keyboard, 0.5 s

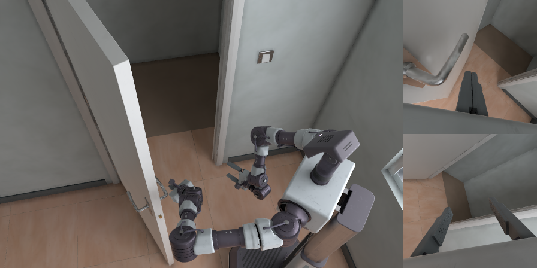R 173 1688 872, -70 25 67, -4 -95 32, 81. L -131 1553 710, -53 66 53, 70 0 71, 0. Camera 2555, 1 84 55, 100 -1 0

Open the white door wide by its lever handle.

L> a1 w2
